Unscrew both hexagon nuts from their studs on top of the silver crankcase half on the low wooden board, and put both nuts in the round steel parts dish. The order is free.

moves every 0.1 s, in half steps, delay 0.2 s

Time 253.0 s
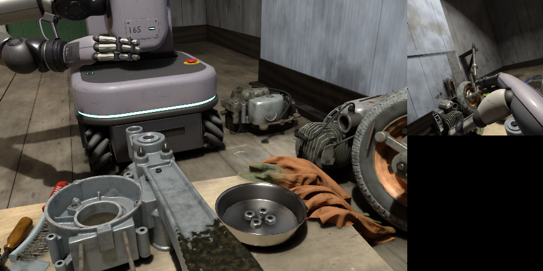C523 R461530434583523551556469423081t513490603i518589604m503590605r489590602e354514471

hold
Rm500499500
Ri498500500m500484499r500491501
Ri496500500m500463488r500464495
Ri496500500m501453468r502447473
Ri497500500m502465463r502458456
Rm501485474r502482464
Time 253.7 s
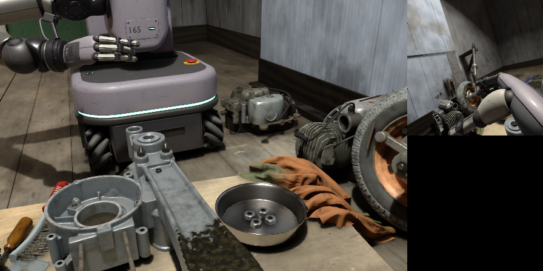C523 R461530434583523551556469423068t513490603i514589604m504551592r489552595e354514471

Rr501496482
Rm500499495r500499494
Rt500501500m500500496r500500495
R503500497500504503500t500508501i500492501
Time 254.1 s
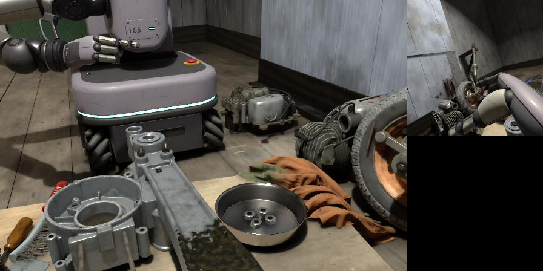C523 R461530434583523551556469423061t513489603i513589604m505536566r492533559e354514471

R506504492501512507500t500511498i500489497
R510508487503522514500t500513492i500486490
R516512482505530520500t500513487i500488487
R517512478505536523500t500510489i500490491
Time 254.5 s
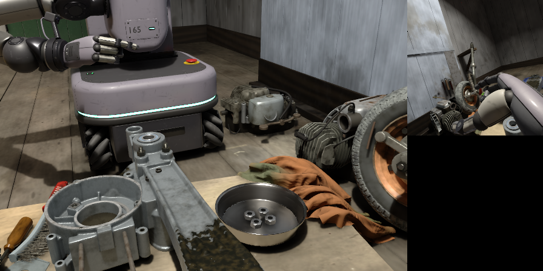C523 R462531433585526547553471420042t513501602i513575601m505537563r491534555e353514472

R519514476505538526500t501511494i501490496
R516510476504536521500t501510498i501491499
R514506480503528517500t501505499i501494499
R511504486501522513500i501495500
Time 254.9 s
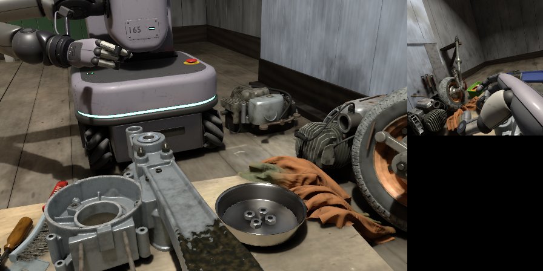C523 R465534428588536531539480410022t514515591i514562592m505537563r491534555e353510471

R511504489501516510500
R509506489501516510500t499501500
R509506489503514511500t500503500i500499500
R506504492t500504500
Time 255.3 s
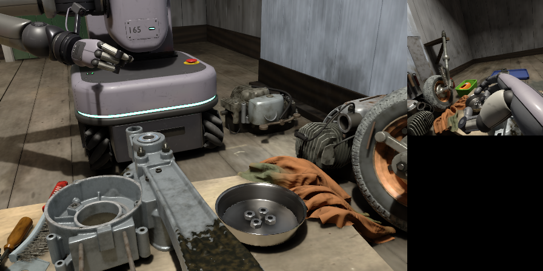C523 R466535426589541521530483406017t514517591i515557592m505537563r491534555e354506468

Rt500502499i500497499
Rt500506498i501492497m501500498r500500498
Rt500501500i500499500m501500500r500500501
Ri499503501r500500501
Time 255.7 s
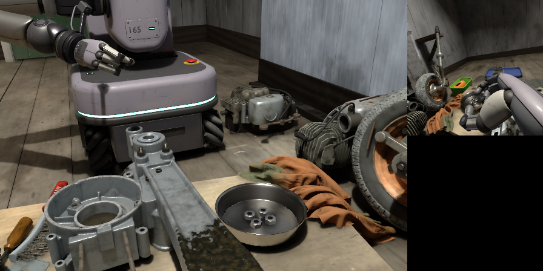C523 R467535425588544518526485405011t514522590i515554591m505537562r491534555e355506467

Rt500499501m500500501
hold
hold
R507504490501508504500
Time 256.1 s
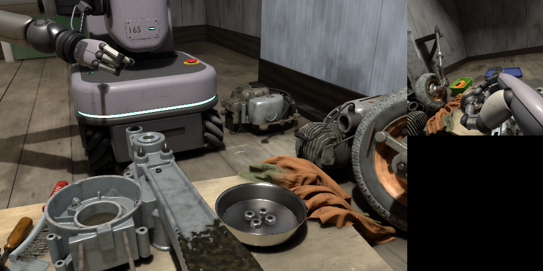C523 R467535425588544518526485405012t514522590i514557592m506536562r491534556e355506467

R513508476503516509500
R520514461504526516500
R525516448504532521500
R529518444504538524500
R529518444505540526500
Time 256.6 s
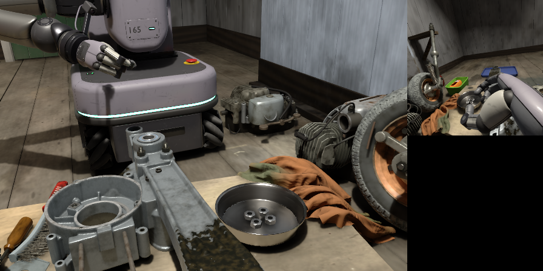C523 R469537420587548511519488403012t514522590i514557592m506536562r491534556e358507461

R527516451505540526500
R522512459505540526500
R517508469505540526500
R514506478505542526500
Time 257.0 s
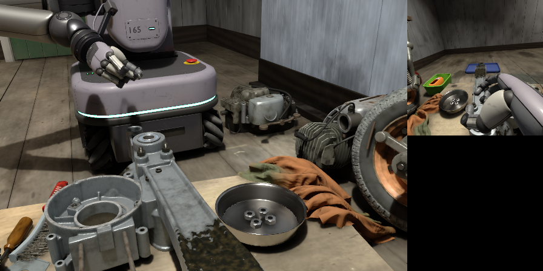C523 R473540411581559495499492400012t514522590i514557592m506536562r491534556e366507449

R511504486505542526500
R510502490505542526500e576492440
R509500494505540526500e578494446
R507498496505540526500
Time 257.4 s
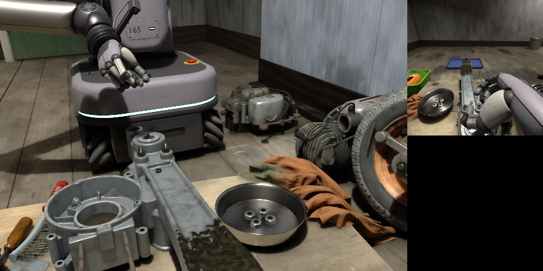C523 R475542407569570480478494403012t514522590i514557592m506536562r491534556e377505438

R506498497505540526500
R507498496505540526500
R507498496505540526500
R509500497505540526500
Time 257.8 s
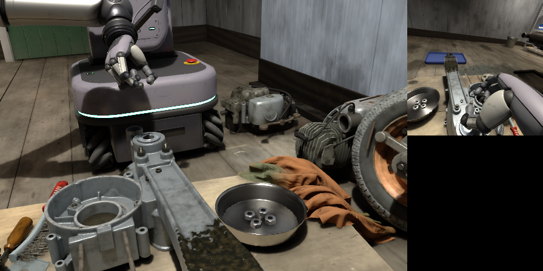C523 R475542406553579469458493410012t514522590i514557592m506536562r491534556e390504431

R507500499504536524500
R507498499504532521500e575476482
R504498499504524516500e558468491
R504498499503518511500
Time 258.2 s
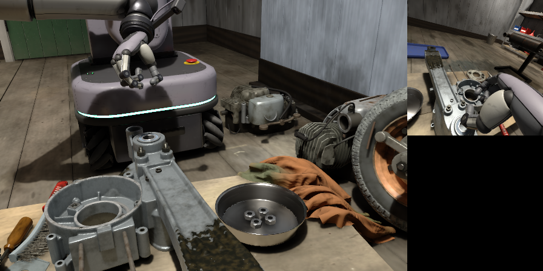C523 R476542405535586462441489420012t514522590i514557592m506536562r491534556e403502426

hold
hold
hold
hold
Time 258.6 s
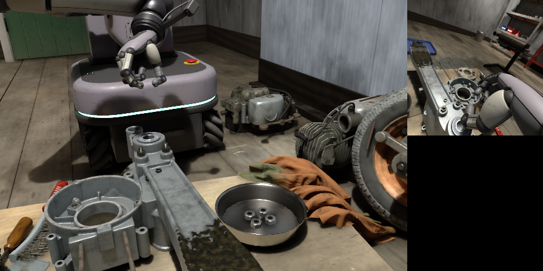C523 R476542404526588461434486426012t514522590i514557592m506536562r491534556e408498425

R500500500
Re503494500
Re503488500
Re504482499
Re507480499
Re506478497
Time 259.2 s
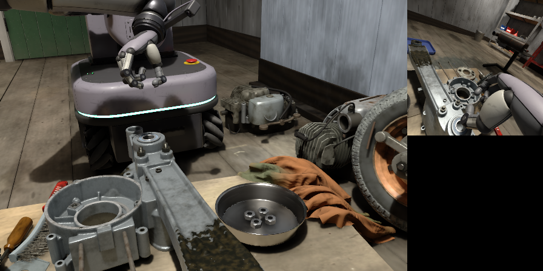C523 R476543404525588461434486426012t514522590i514557592m506536562r491534556e408497425

Re507476499
Re507478499
Re507476499
Re510472499
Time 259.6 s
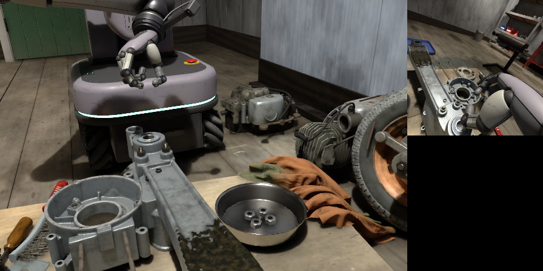C523 R476543404525588461434486426012t514522590i514557592m506536562r491534556e409493425

Re508472500
Re507478501
R500498500e506482500
hold
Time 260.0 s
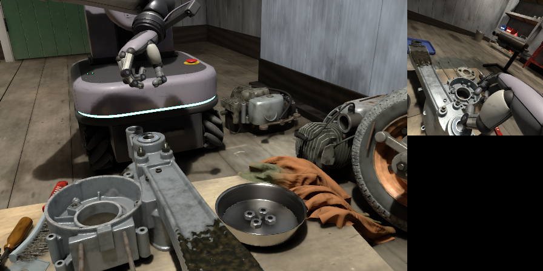C523 R476543404525588461434486426012t514522590i514557592m506536562r491534556e410489425

hold
hold
hold
R504508493507500504500
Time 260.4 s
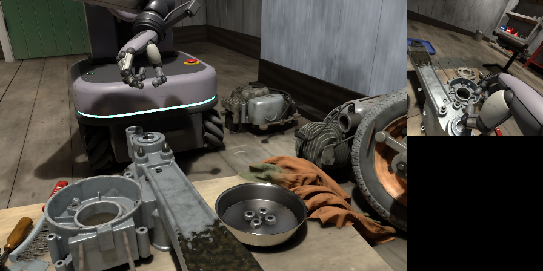C523 R476543404525588461434486426012t514522590i514557592m506536562r491534556e411487425

R509522486515500510500
R516540473525502517500
R522552465534502523500
R524560459538502524500
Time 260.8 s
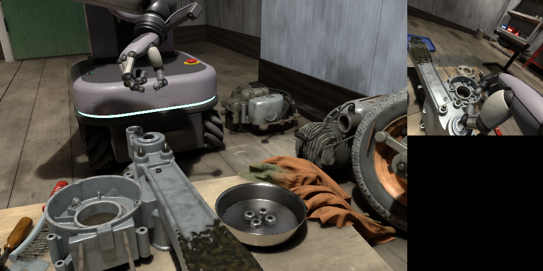C523 R477546403521592467435488425012t514522590i514557592m506536562r491534556e412488424

R526562458539500526500
R523558463537500523500
R520550466532500522500
R514538475524500516500
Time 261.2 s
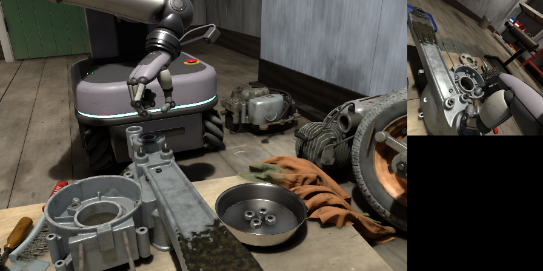C523 R480556397508599487435495424012t514522590i514557592m506536562r491534556e421491424

R513528482518500510500
R507516490511500506500
hold
hold
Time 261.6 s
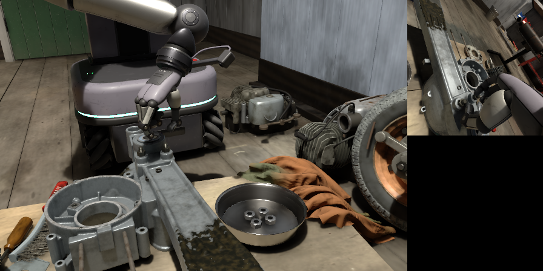C523 R482561394501600499435500424012t514522590i514557592m506536562r491534556e427493425

hold
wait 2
Re513470499
Re524448499
Re531432500
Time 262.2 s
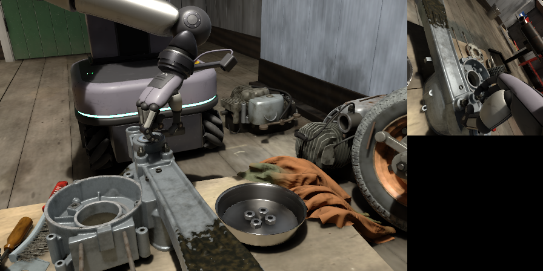C523 R482562394500600500435500424012t514522590i514557592m506536562r491534556e428493425

hold
hold
Re544434513
hold
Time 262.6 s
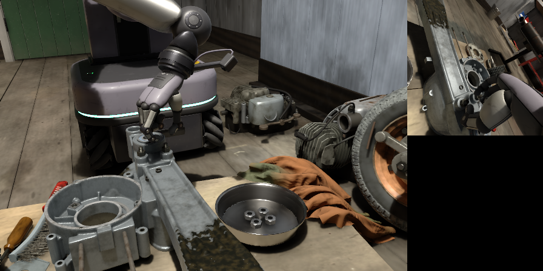C523 R482562393500600500435500424012t514522590i514557592m506536562r491534556e431484425

R500496497499500501500
hold
R500498500
hold
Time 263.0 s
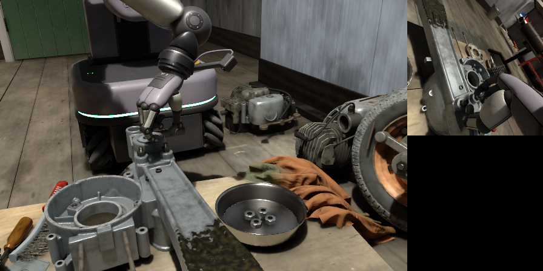C523 R482562393500600500435500424012t514522590i514557592m506536562r491534556e436477427

hold
R500508500
R500518500500498500500
R500526500
R499528501
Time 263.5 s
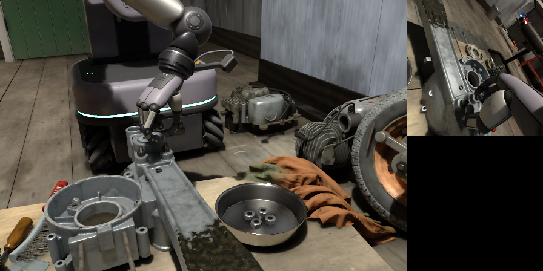C523 R482563393500600500435500424012t514522590i514557592m506536562r491534556e437477427

R499524501
R500516500
R501510501
R501506501
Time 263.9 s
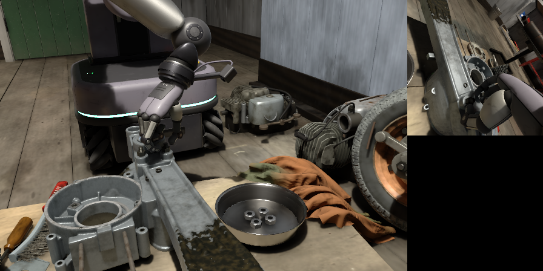C523 R482567393500600500436500423012t514522590i514557592m506536562r491534556e437480427

hold
R500500500
hold
Rt501505500i501495500
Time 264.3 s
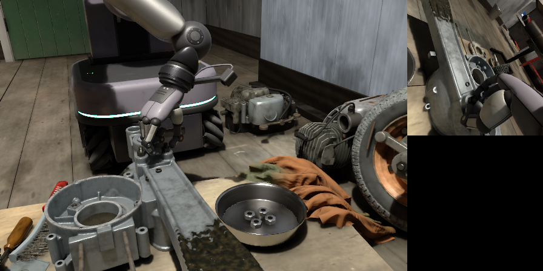C523 R482568393500600500436500423012t514522590i514557592m506536562r491534556e438481427

hold
Ri501495500
Rt500502500i500495500
Rt500499499i500498499
Rt500505497i501493496m500500498r500500498
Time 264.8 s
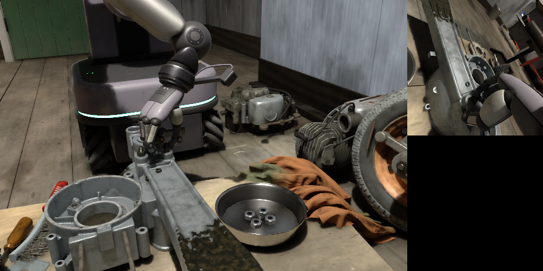C523 R482568393500600500436500423004t515526591i515551592m506536562r491534556e438481427

Rt502513492i503487491m500500497
Rt502517490i503484489r500500497
R500498500499494499500m500500497
R500498500499482499500t502519490i504482489r500500498
R501498499499464499500m500500497r500500498
R501498499500448500500t502519489r500500498
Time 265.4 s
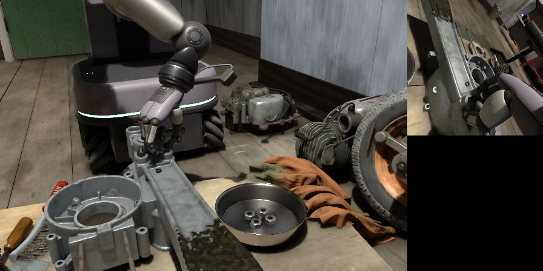C523 R482568393500600500437500422003t515528590i516550591m506537559r491534552e437480426

R501500499500436500500i504482487m500500497r500500498
R501500499500426500500t501518489i504483488r500500498
R501500499500424500500t501517490m500500498r500501498
R501500499500424500500i504484489m500501498r500501498
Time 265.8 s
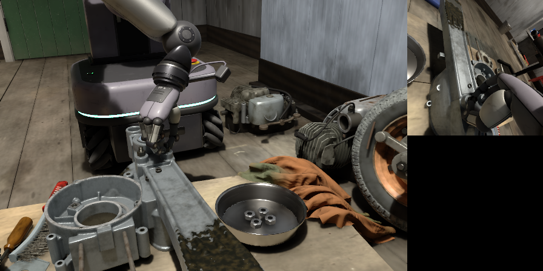C523 R482568393500600500460500408003t516527590i515549592m506537555r491534550e432476426

R501500499501432501500t501516491
R501500499500446500500r500501499
R500500500499464501500t501509496i502492496
R500500500499480501500t501500500i500499500m500499501r500500501
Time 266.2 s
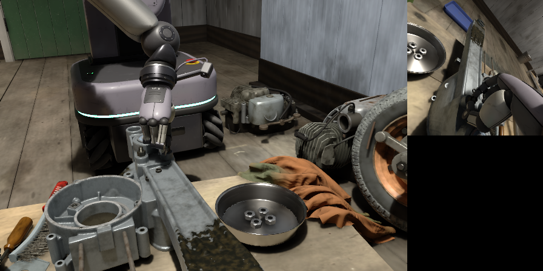C523 R482568393500600500499500400003t515527590i515549592m506538553r491535548e426473425

Rt500498500i500501500r500499501
Rt500497500i499503500
Rt500496500i500504500
Rt500496500i500504500
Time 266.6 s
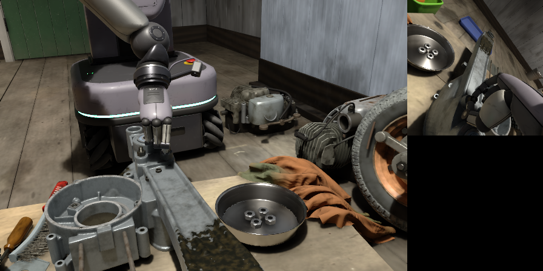C523 R482568393500600499511499401005t516526591i515550592m506537554r491535548e425472425

Rt499499500i499503500m500500503r500500502
Rm500500505r500499504
R501498501m500500505r500499505
Rm500500505r500500504
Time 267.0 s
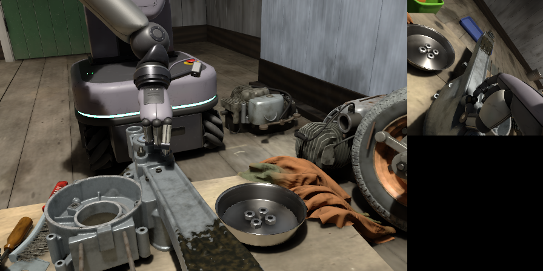C523 R482568393500600499511499401010t515523590i514555592m506536556r491534550e425472425

Rr500500503
hold
hold
hold
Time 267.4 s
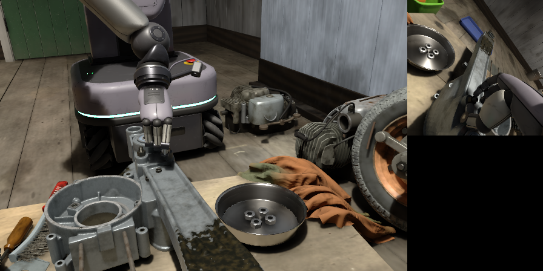C523 R483568393500600499511499401010t515523590i514555592m506536562r491534555e425472425

Rm500500501
R500498500
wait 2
R500486500t500499500i500501499
R500474500
R493460499500496500500i500501500
R484454496500490500500
R468462490500478500500
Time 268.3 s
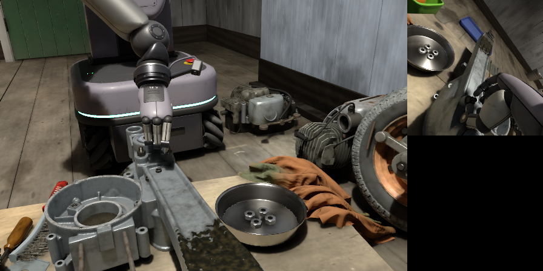C523 R482566393500600499511499401011t515523590i514556591m506536562r491534555e424470426

R455478485500470500500
R448500484500466500500
R453516487500468500500
R468528490500476500500e462520498
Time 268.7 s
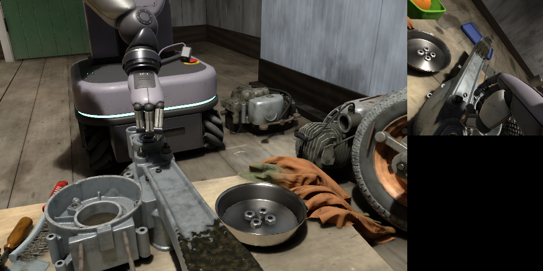C523 R477561391500600499522499402011t515523590i514556592m506536562r491534555e416466427

R482536496
R493534499
R499526499
hold
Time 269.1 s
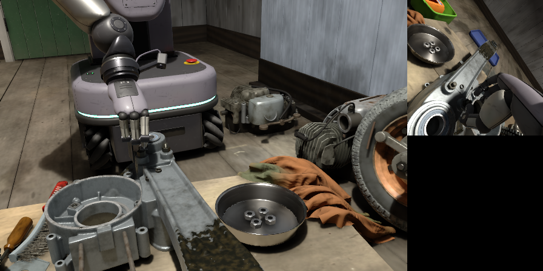C523 R472565390500600500534500406011t515523590i514556592m506536562r491534555e412469426

hold
hold
R500500500
hold
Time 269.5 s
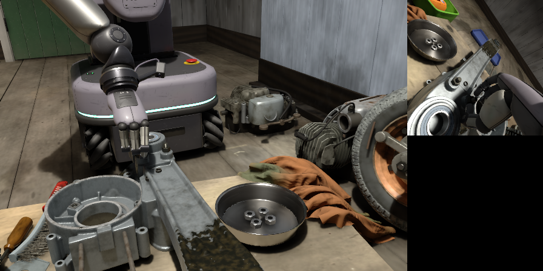C523 R472568390500600500534500406011t515523590i514556592m506536562r491534555e412471426

hold
Rt500505500i501495500
hold
Ri501495500
Rt500499500i500497500
Rt500502498i500496498m500500499
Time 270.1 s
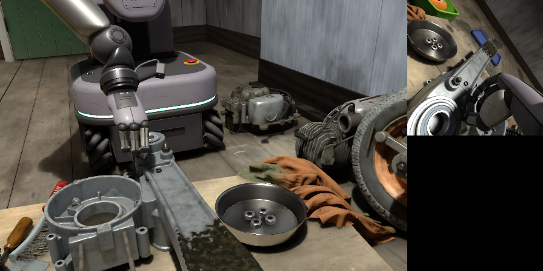C523 R472568390500600500534500406005t515526591i515551592m506536562r491534555e412471426

Rt501510494i502490493m500500498r500500498
Rt502517490i504484489m500500497
Rt502517491m500500497r500500497
R501498501500494500500t502519490i504482489m500500497
R501498501500482500500i504482488m500500497r500500498
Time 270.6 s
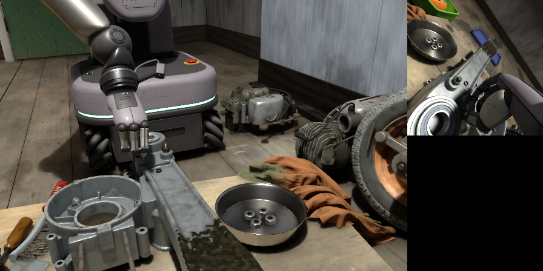C523 R472568390500600500534500406003t515527590i515549591m506536560r491534553e412471426

R501498501500466500500r500500498
R503498500500450500500m500500497r500500498
R503498500500436500500
R503500500500426500500m500500498r500501498
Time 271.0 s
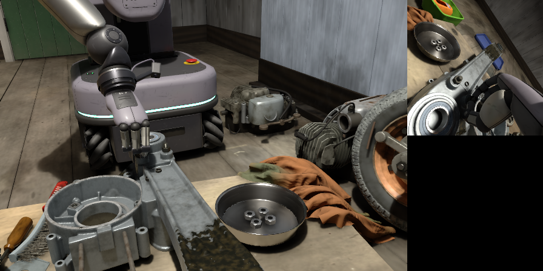C523 R472568390500600500548500412003t516528590i515549592m506536556r491534550e411470426

R503500500499422501500
R503500500499424501500t501518489i504483488m500501498r500501498
R501500501499434501500
R501500501500448500500
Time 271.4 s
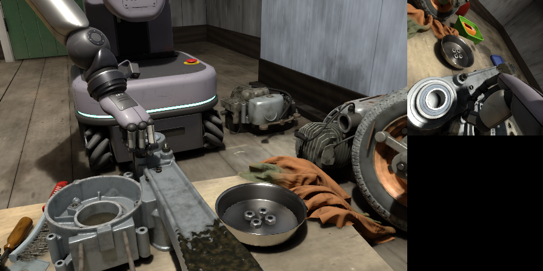C523 R472568389500600500578500438003t516527590i515549592m506537554r491535548e411468427

R501500501500464500500t501509496i502491495
Rt501500500i500499500m500499501r500500501
Rt500498500i499501500
Rt500497500i499503500
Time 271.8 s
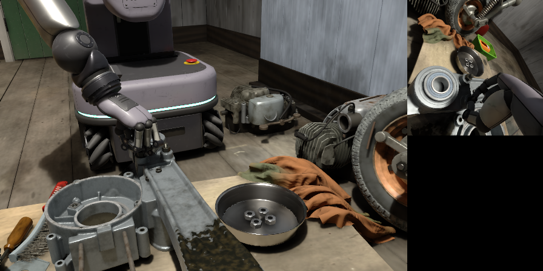C523 R473568389500600500591500458003t515527590i515549592m506537553r491535548e412468426

Rt500496500i500504499
Rt500496500
Rt500499500i500503500m500500503r500499502
Rm500500505r500499504
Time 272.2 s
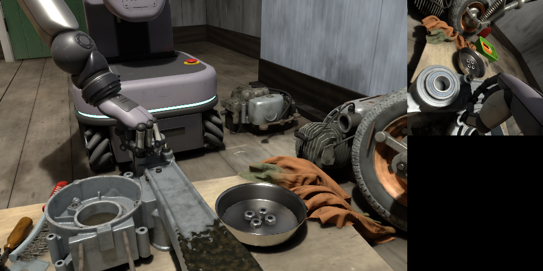C523 R473568390500600500591500459009t515523590i515553591m506536554r491535549e412468426

Rt499501500m500500505r500499505
Rm499500505r500500504
Rr500500503
Rm500500503
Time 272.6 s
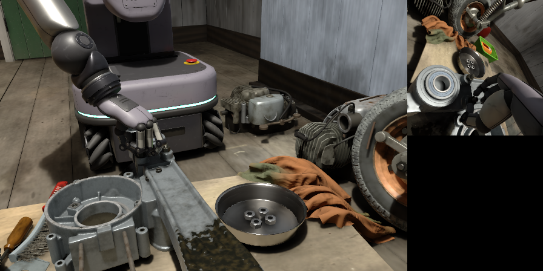C523 R473568390500600500591500459009t515524590i515555592m506536560r491534554e412468426

hold
hold
R501478501
R500458503
R500442503
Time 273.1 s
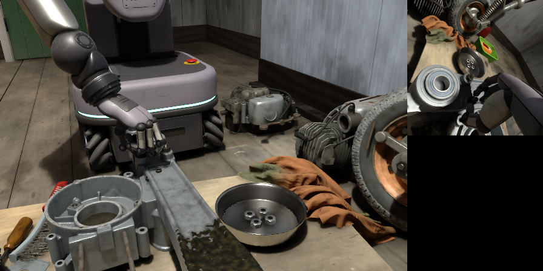C523 R473568389500600500591500459009t514524590i515555592m506536562r491534555e412467426

R499442504
R500458503
hold
hold
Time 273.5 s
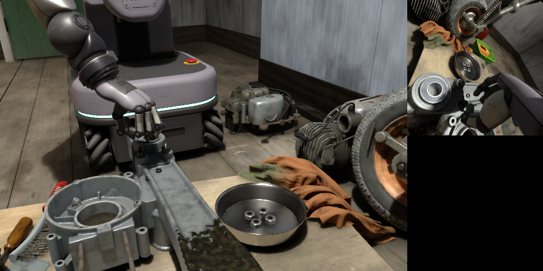C523 R473559390500600500591500459009t514524590i515555592m506536562r491534555e413460429

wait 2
Rt500499501i499501502
Rt500494507i498508508
Rt500482513i498520513
Rt500473512i499527510
